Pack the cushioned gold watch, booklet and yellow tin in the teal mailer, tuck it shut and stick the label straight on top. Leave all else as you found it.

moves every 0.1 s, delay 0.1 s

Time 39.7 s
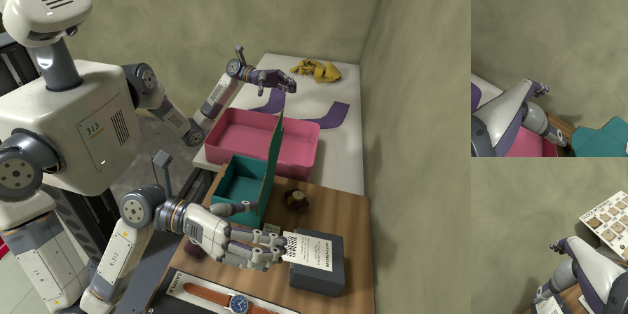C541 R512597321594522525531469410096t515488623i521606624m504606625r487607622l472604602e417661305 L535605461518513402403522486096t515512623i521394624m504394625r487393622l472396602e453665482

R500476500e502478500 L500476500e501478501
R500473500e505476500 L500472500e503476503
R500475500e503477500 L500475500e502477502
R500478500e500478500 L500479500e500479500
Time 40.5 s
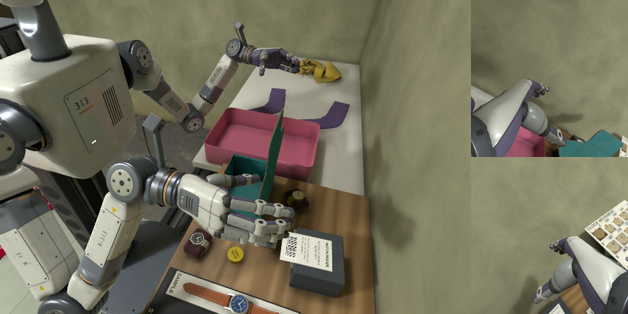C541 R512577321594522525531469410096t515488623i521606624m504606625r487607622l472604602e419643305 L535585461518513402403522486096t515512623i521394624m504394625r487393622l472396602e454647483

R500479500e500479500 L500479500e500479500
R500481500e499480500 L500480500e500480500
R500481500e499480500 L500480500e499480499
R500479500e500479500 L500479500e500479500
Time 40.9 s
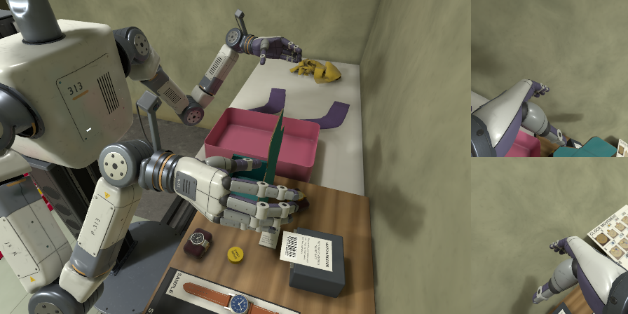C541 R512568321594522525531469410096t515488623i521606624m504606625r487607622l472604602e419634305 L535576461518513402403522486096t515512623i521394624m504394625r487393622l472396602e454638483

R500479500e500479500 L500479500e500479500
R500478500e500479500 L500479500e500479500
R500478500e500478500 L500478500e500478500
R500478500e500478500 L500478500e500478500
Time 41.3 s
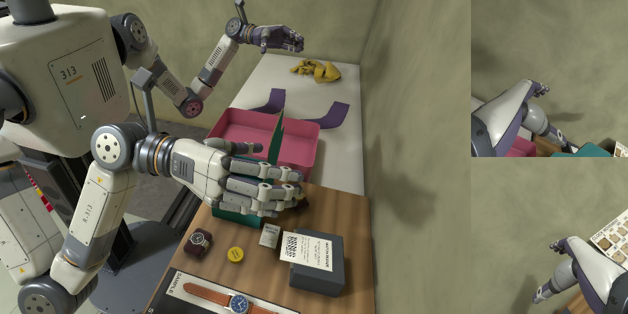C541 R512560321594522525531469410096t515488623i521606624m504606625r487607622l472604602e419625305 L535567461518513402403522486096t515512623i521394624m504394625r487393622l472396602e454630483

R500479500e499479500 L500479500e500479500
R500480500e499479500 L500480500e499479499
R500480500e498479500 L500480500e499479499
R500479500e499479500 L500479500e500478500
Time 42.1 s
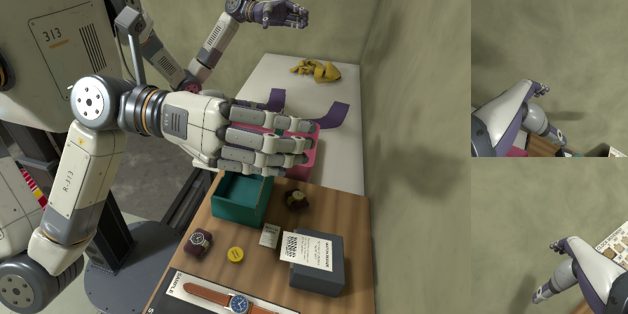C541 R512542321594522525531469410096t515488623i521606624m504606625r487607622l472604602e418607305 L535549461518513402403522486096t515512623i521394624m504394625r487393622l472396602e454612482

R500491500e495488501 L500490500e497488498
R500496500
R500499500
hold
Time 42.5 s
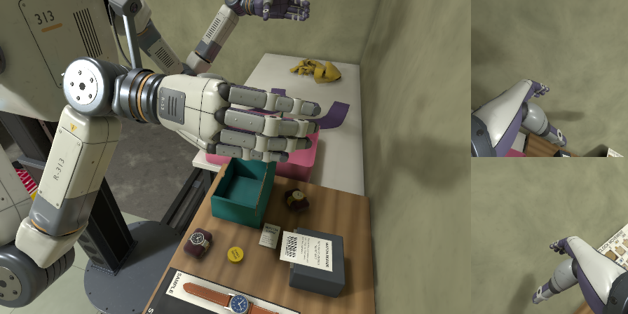C541 R512538321594522525531469410096t515488623i521606624m504606625r487607622l472604602e417602305 L535545461518513402404522486096t515512623i521394624m504394625r487393622l472396602e453606482

hold
hold
hold
B500508500
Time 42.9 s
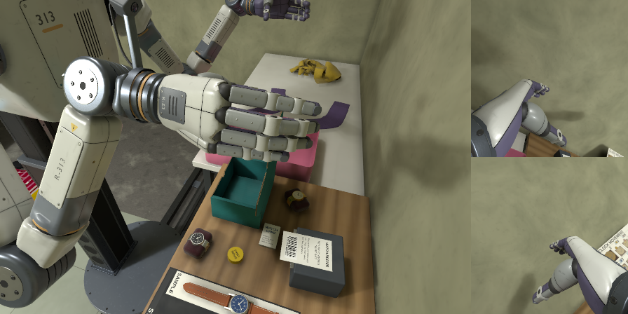C541 R512537321594522525531469410096t515488623i521606624m504606625r487607622l472604602e417602305 L535545461518513402403522486096t515512623i521394624m504394625r487393622l472396602e453606482

B500523500
B500538499
B501545499
B501540499
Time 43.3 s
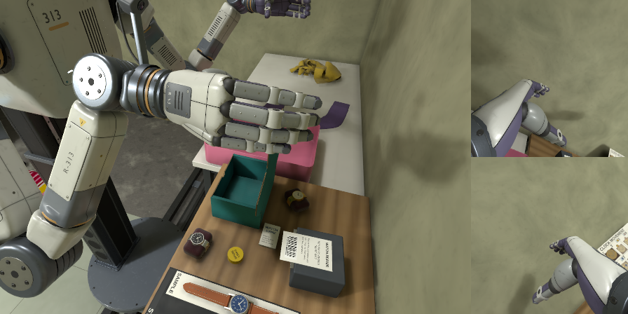C541 R514538327594521525531470410096t515488623i521606624m504606625r487607622l472604602e419602313 L537544467518514403404522486096t515512623i521394624m504394625r487393622l472396602e455606490

B500527499
hold
hold
hold
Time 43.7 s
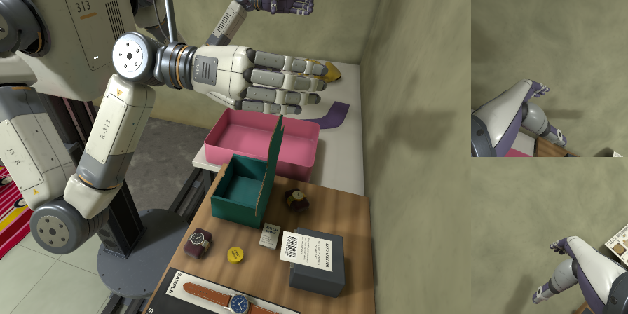C541 R519537342594522524530469410096t515488623i521606624m504606625r487607622l472604602e423602325 L543546482517513402403521486096t515512623i521394624m504394625r487393622l472396602e460606501

hold
hold
hold
hold
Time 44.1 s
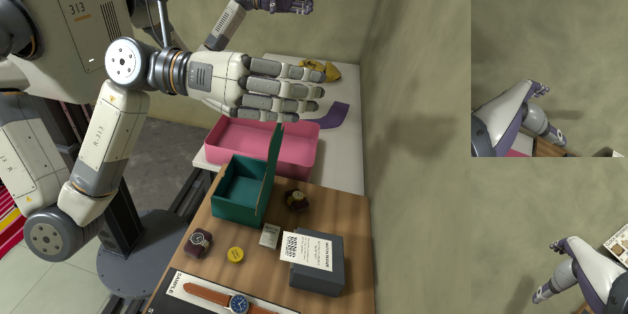C541 R518537340594522524530469410096t515488623i521606624m504606625r487607622l472604602e423602324 L542545479517513402403522486096t515512623i521394624m504394625r487393622l472396602e459606500

hold
hold
hold
L503500510502503500500t500497501i500503501m500504500r500504500l500502501
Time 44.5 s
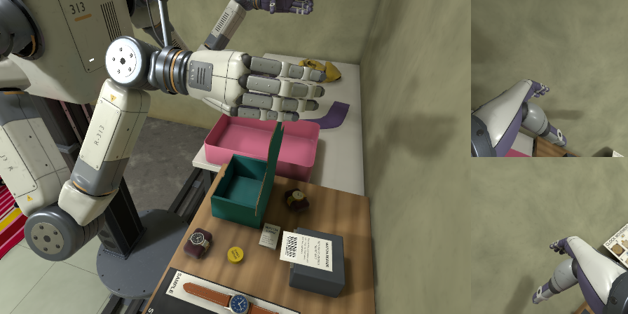C541 R518537339595522524530469410096t515488623i521606624m504606625r487607622l472604602e423602324 L542545479517514402403522486096t515512623i521394624m504394625r487393622l472396602e459606500

L504500517504507501500t500489501i500512501m500512500r500512500l500509505
L502498517507511501500t500488501m500512500r500512500
L499498509510514500500t500488500i500511500m500512500r500512500l501507503
L493498490511516499500t500489500i500511500m500512500r500512500l501511503
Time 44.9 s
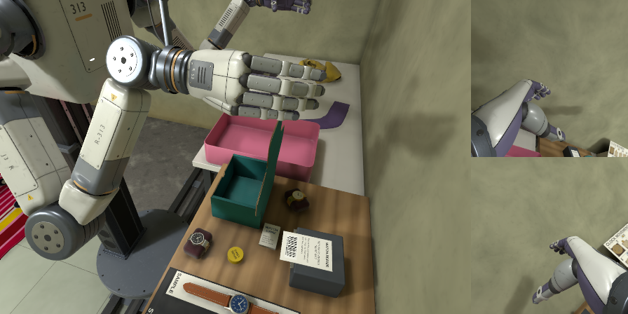C541 R518537340594522524530469410096t515488623i521606624m504606625r487607622l472604602e423602324 L542545484509519402402521496083t515502625i521405626m504404625r487404622l472403606e463602507

L487498471511516498500t500488500i500512500m500512500r500512500l500512502
L484498460511516498500t500487500i500511500m500512500r500512500l499512501
L483498458510516498500t500489500i500511500m500512500r500512500
L484499460510516498500t500490500i500505500m500505500r500505500l500507499
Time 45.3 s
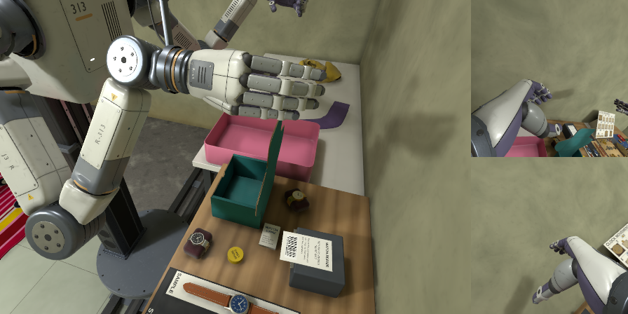C541 R518537340595522524530469410096t515488623i521606624m504606625r487607622l472604602e423602324 L537545475487534407405522521055t515488625i521419626m504418625r488418622l473418610e467596512

L485500460510516498500t500498500i500506500m500505500r500505500l500503499
L485503462511516498500t500497500m500503500l500503500e516491496
L486507463511516498500m500502500
L487512465510516497500t501489498i500506499m500503499
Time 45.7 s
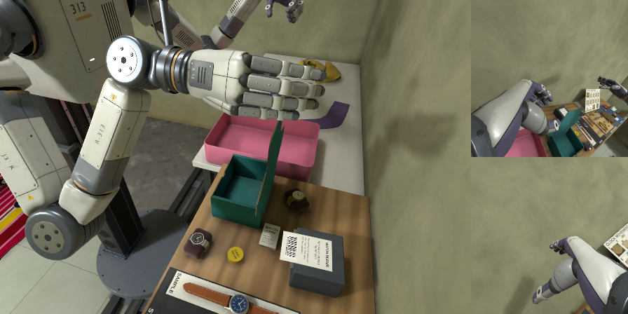C541 R518537340595522524530469410096t515488623i521606624m504606625r487607622l472604602e423602324 L530546459468548418413520546039t515481625i521427626m504426625r488426622l472424609e473592512

L488516468508516495500t500499500i500501500m500501500
L489521471507516493500i500499500
L491525473506515491500
L492530476505515490500
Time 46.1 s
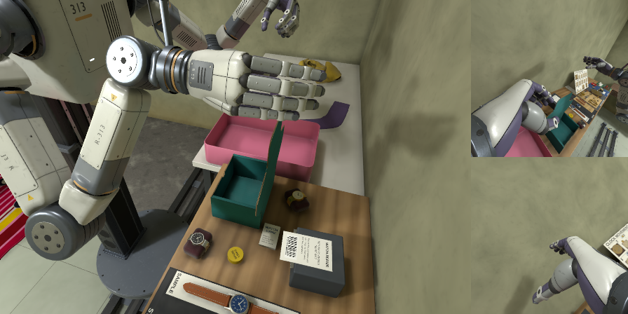C541 R518537340595522524530469410096t515488623i521606624m504606625r487607622l472604602e423602324 L524553446454560435428518567033t515477624i521429625m504428625r488427622l472425610e478591508

L492534478505515490500
L493537479505515490500
L493539480505515490500
L493539480505516490500
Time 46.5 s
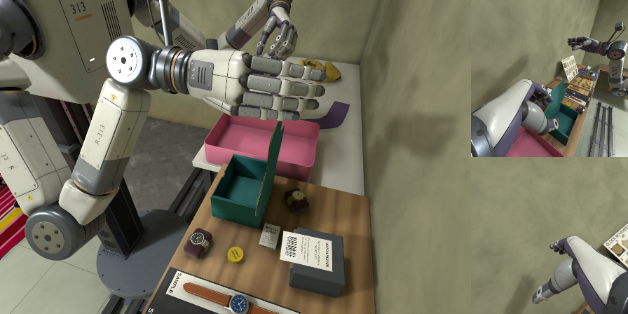C541 R518537340595522524530469410096t515488623i521606624m504606625r487607622l472604602e423602324 L521567437451571450447521582036t515479625i521428625m504428625r488427622l472425610e477594503

L493539480506516490500e499504494
L493538480506515490500e501500499
L493539480505515490500e501501498
L492539480505515489500e501503492
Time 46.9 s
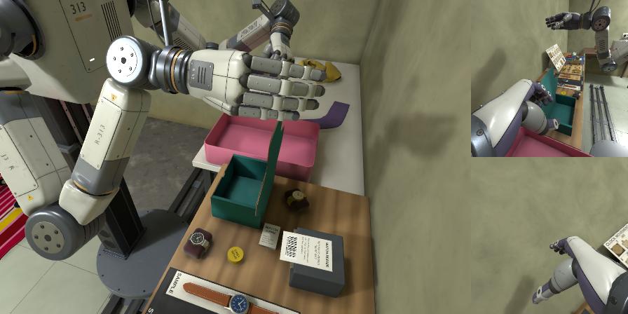C541 R518537340595522524530469410096t515488623i521606624m504606625r487607622l472604602e423602324 L518583430452582467470520593036t515479625i521428625m504428625r488427622l472425610e477596501

L492539480505515489500
L492539480505515490500
L492539480505516490500
L492538480506516490500
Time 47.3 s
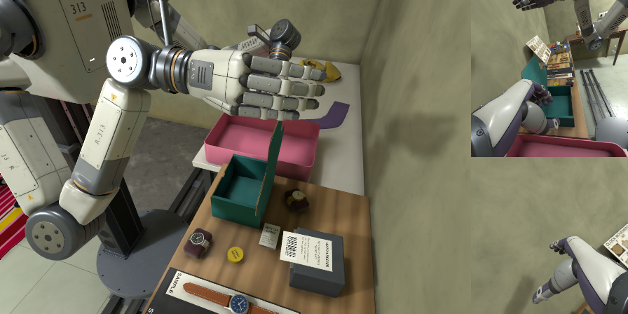C541 R518537340595522524530469410096t515488623i521606624m504606625r487607622l472604602e423602324 L515600422460590483494516599036t515479625i521428625m504428625r488427622l472425610e477597497

L492538480506515490500
L492539480505515490500
L492538481505515490500
L493532485504512491500
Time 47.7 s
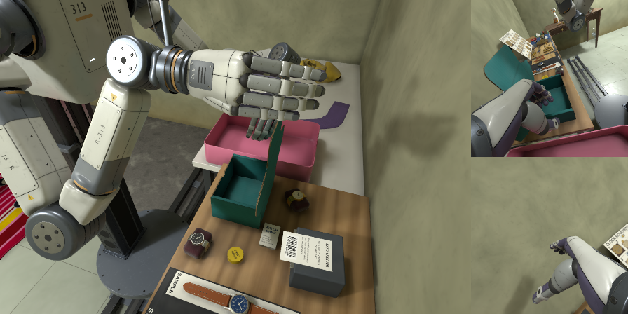C541 R518537340595522524530469410096t515488623i521606624m504606625r487607622l472604602e423602324 L512615415469595497515508599036t515479625i521428625m504428625r488427622l472425610e478599491

L495522489503509494500
L497512494
L500504498500501499500
hold
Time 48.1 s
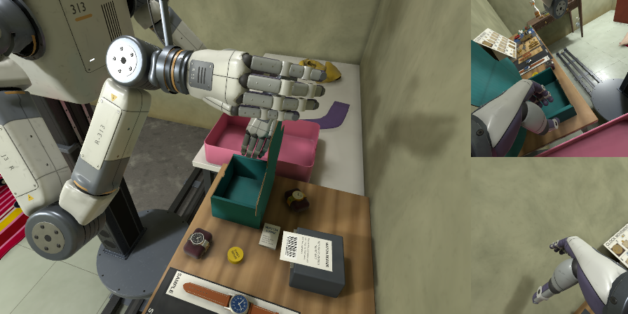C541 R518537340595522524530469410096t515488623i521606624m504606625r487607622l472604602e423602324 L510627410480598507532500595036t515479625i521428625m504428625r488427622l472425610e478600487

hold
L499507499t500499500i500501500r500503500l500503500
L499515499t500494499i500503500m500502500r500505500l500505500
L499523499t500495500i500505500m500505500l500503500
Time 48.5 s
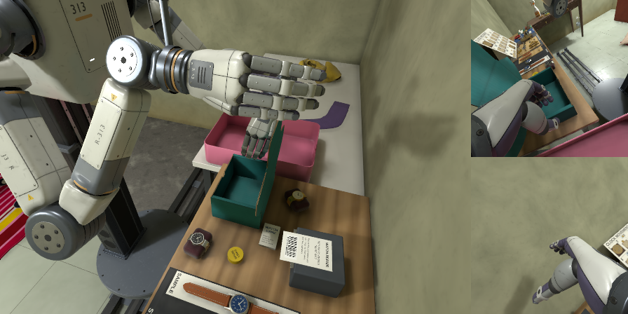C541 R518537340594522524530469410096t515488623i521606624m504606625r487607622l472604602e423602324 L510627410480598506532500595036t515479625i521428625m504428625r488427622l472426610e478600487

L500526499t500494499i500503499m500502499r500505500l500504500
L500522499500500499500t500497500i500505500m500504500r500505500l500505500
L501515500t500497500i500505500m500505500r500505500l500505500
L500507500i500504500m500504500r500505500l500506500
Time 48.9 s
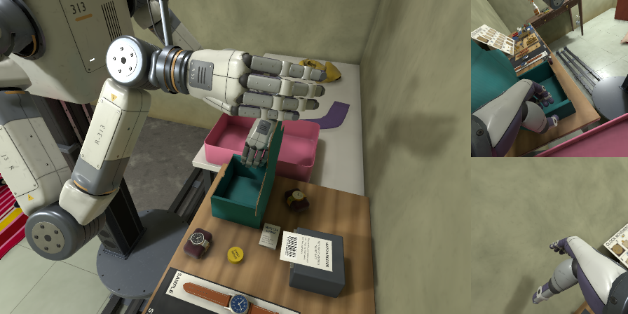C541 R518537340594522524530469410096t515488623i521606624m504606625r487607622l472604602e423602324 L510637409480598507532500595026t515473624i521432625m504431625r488433622l472431610e476602486

Lt500497500i500505500m500505500r500505500l500506500
Lt500497500i500505500m500505500r500505500l500506500
Lt500497500r500505500l501506500
Lt500497500i500505500m500505500r500505500l501506500
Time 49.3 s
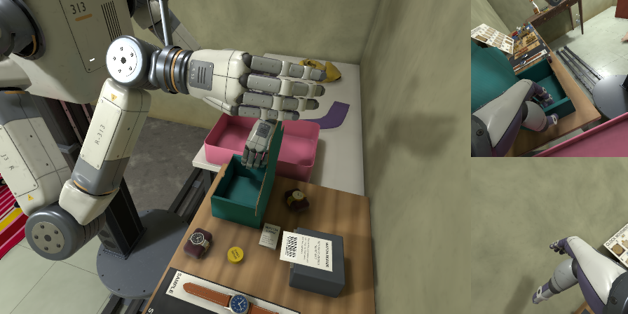C541 R518537340594522524530469410096t515488623i521606624m504606625r487607622l472604602e423602324 L510639409481598506532500595016t515470624i521439625m504438625r488440622l472439610e475602486

Lt500496500i500505500m500505500r500506500l500506500
Lt500496500i500505500m500505500r500506500
L499500501500499500500t500501500i500505500m500505500r500500499
L489501505500493500500i500501500m500505500r500499499
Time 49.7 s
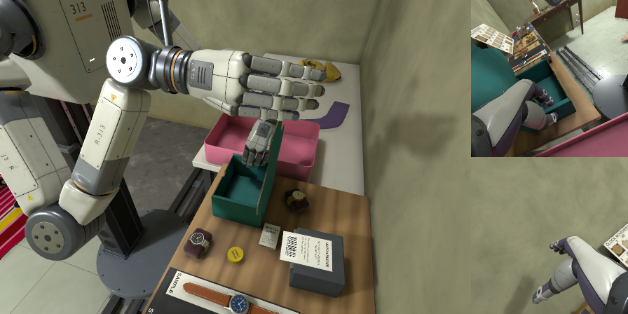C541 R518537340594522524530469410096t515488623i521606624m504606625r487607622l472604602e423602324 L510639409481598506532500595008t515467625i521444626m504444625r487446622l472446610e475602486

L479501510500486500500t500493498i500503498m500501499r500502499l501502499
L474501512500481500500t501482495i499506497m500501498r500501500e466513525
L475500509500481500500t502475492i499510496m500503498r501502499
L480500505500481500500t502476491i499512495m500505497r501503499
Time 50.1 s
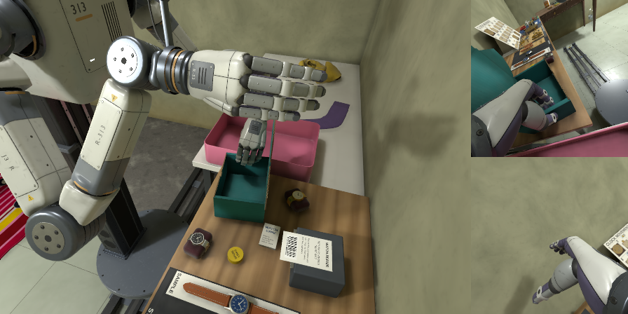C541 R518537340594522524530469410096t515488623i521606624m504606625r487607622l472604602e423602324 L503640412480598503516500599006t515466624i521446625m504446625r487446622l473448609e467606494

L484500501500481500500i499514495m500506497
L486500499500481501500t502479492m501507497r500503499
L485500499500481500500
L485500498500481500500i500514494r500503499
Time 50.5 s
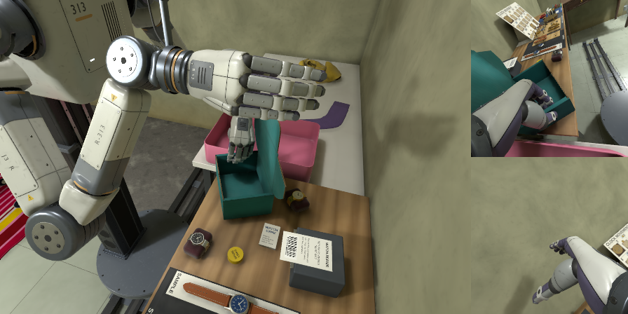C541 R518537340594522524530469410096t515488623i521606624m504606625r487607622l472604602e423602324 L496639413480598498488500599004t515465624i520445626m504445625r488447621l473448609e454609500

L485500497500481500500
L487500495500481500500
L488500495500481500500
L488500494500481500500
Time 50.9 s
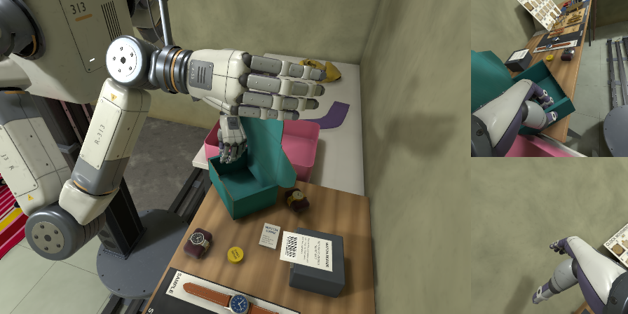C541 R518537340594522524530469410096t515488623i521606624m504606625r487607622l472604602e423602324 L490639412481598492462500592004t516465624i521446626m505446625r487447621l473448609e443612501

L488500493500481500500e466508486
L488500492500482500500e465507482
L489500492500481500500e466506481
L490500491501481500500e468505481
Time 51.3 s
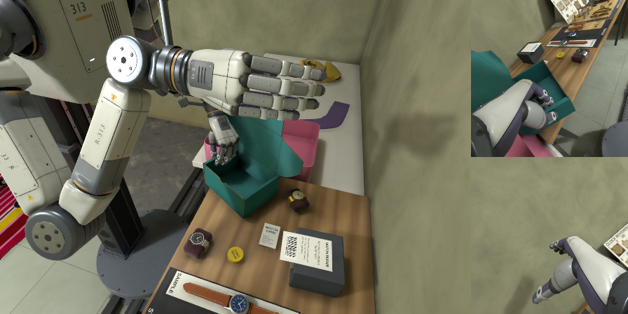C541 R518537340594522524530469410096t515488623i521606624m504606625r487607622l472604602e423602324 L485639409484598487438500579004t516465624i521445626m505446625r487447621l473448609e429615496

L491501491501481500500e474503483
L492500491500481500500e481501487
L493500491500481500500e485501490
L493500495500481500500e486500493
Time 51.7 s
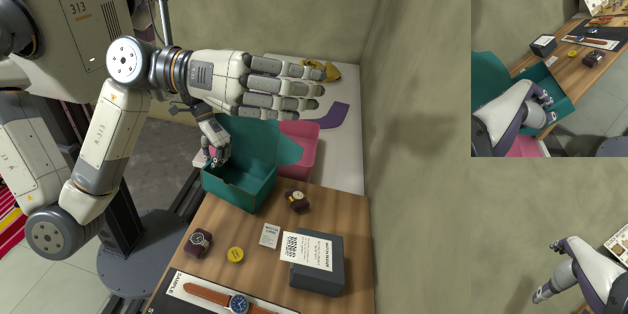C541 R518537340594522524530469410096t515488623i521606624m504606625r487607622l472604602e423602324 L481639405487598483419500559004t516465624i521446626m505446625r487447621l473448609e418616489

L494500500500482500500e487499496
L495500503501485500500e489499498
L497500502501489500500e493499498
L498500501500494500500
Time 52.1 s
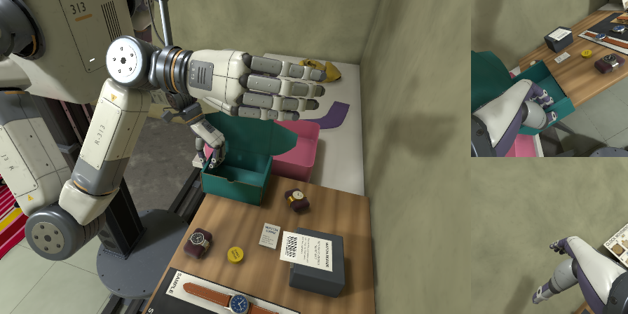C541 R518537340594522524530469410096t515488623i521606624m504606625r487607622l472604602e423602324 L479639404492598481407500537004t516465624i521445626m505446625r487447621l473448609e413616487

hold
hold
hold
Rm500499500
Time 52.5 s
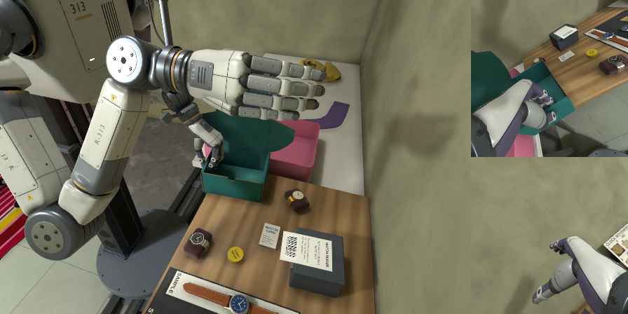C541 R518537340594522524530469410096t515488623i521606624m504606625r487607622l472604602e423602324 L479639404493598480405500532004t516465624i521445626m505446625r487447621l473448609e412615487

Ri498500500m500485500r500492501l500499501
Ri496500500m500453485r500462496l502480507
Ri495500500m501445465r502437471l505448498
Rm502458453r502447450l507438471
Ri498500500m502483464r502474451l505459452 Lt500478491m500505497r501503499
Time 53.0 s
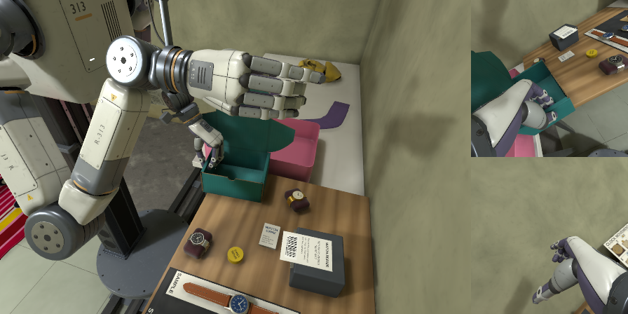C541 R518537340594522524530469410080t515488623i517606624m504561610r487566616l474580609e423602324 L479639404493598480405500532004t516465624i521445626m505446625r487447621l473448609e412615487

Rm501495483r501496473
Rm501499495l500500485
Rl501500498
R500503500499499501500t500511501i500489501m500500499r500500499l500500497 L500499500t500489497i499507498m500503499r500502499e503501502
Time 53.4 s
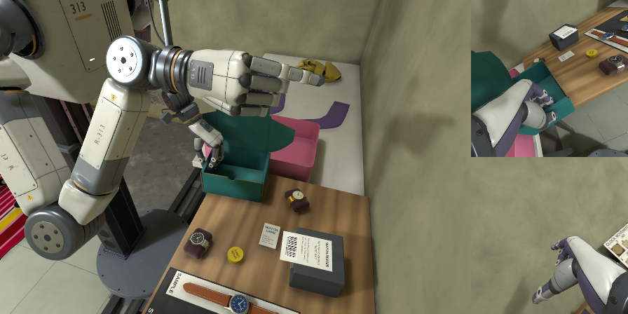C541 R518537340594522524530469410072t515488623i516605624m506544575r490540567l478539562e423602324 L479639404493598480405500532004t516465624i521445626m504446625r488447622l473448609e412615487

R501507500497496503500 L500498500t500500501i500501500m500500501r499500500e507501504
R502513501494492505500t500514501i500487501r500500499 L500497500t500502500i500498500m500498500r500498500l500498500e510501506
R503518501492489508500t500512500i500487500 Lt500503499i500496499m500496499r500496500l500495500e510500506
R503522501491487510500t500513500i500487500 L500499500t500509499i500488500m500490499r501489500l500484500
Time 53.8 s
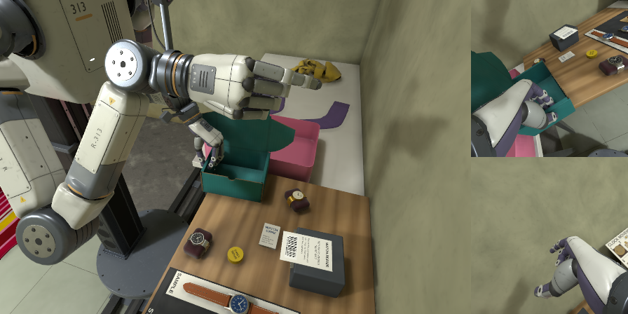C541 R518540340592526529536467413054t515499624i516593625m506544574r490540566l478539560e420601320 L479639404493598480405500532007t516467625i521444626m504445626r487447622l473448609e414616488

R503523501490486510500t500513500i500488500 L500499500t500512499i500486499m500488500r500485500l499487501
R502523501490486510500t500512500i500488500 Lt500507500i500490500m500490501l500491500
R503523501490487510500t500510500i500488500 L500499500t499502500i500496500l500493500
R503522502490486510500t500509500i500488500 L500494500e508500503
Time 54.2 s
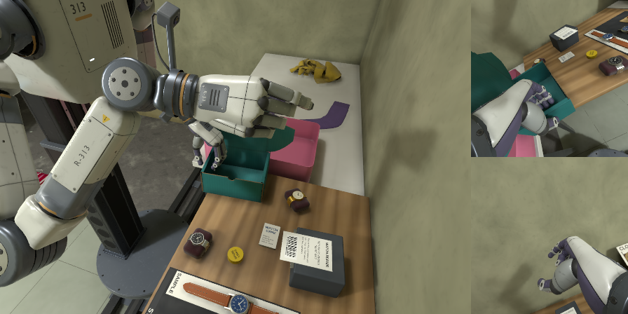C541 R519550341581543540557462427030t515515625i516577625m506544574r490540566l478539560e413595308 L479638404493598480405500532030t516477624i521431625m504433625r488432622l473434609e416616489

R504523502490486509500t500509500i500488500 L500486500t500499500m500499500e518501505
R504522502490486509500t500510500i499495500 L500476500t500499500e521502501
R504523503490486510500t500509500i500495500 L500466500e518504491
R504522502490487510500t500507498i501491498m500500499r500500499 L500464500e518503488
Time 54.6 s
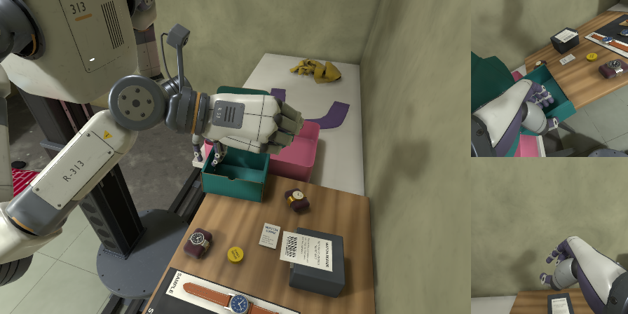C541 R520559342567558546572461443014t515525625i516564626m506544574r490540566l478539560e409586299 L479634404494598480405500532031t515476624i521430625m504431625r488431622l473429609e421616490

R504523502490487510500t500503500i500498500m500500501r500500499 L500470500e523502492
R503523502490487508500t500508498i501492498m500500499l501501499 L500482500e521500498
R503523503488486506500t500500501i500503501m500500501r500500501l501500500 Le512500500
R503524503487486504500 L500498500
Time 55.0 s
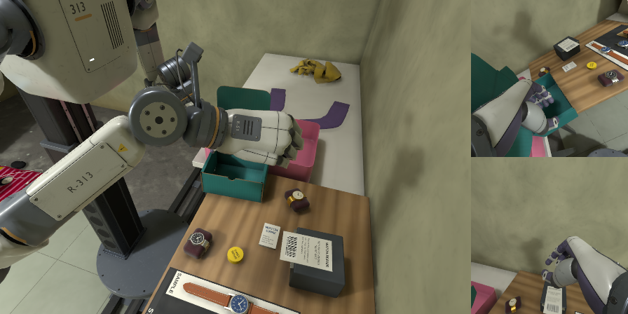C541 R521570343547574548588466466002t515534624i516558625m506544574r490540565l478539559e410578293 L479621404494598480405500532030t515476624i521430625m504431625r488431622l473429609e429617487

R503523504487487502500i499505501
R503523504486487501500
R503523504486486501500t500499500
R503523504486486501500
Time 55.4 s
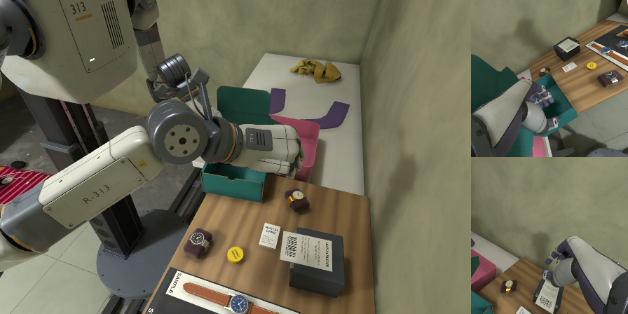C541 R522579345536583542593466487004t515533625i516561625m506544575r490540566l479539560e412575292 L478620404493598480405500532030t515476624i521430625m504431625r488431622l473429609e430617487

R503524504486487502500
R503524504486487502500
R503524504487486501500
R503524504486486501500
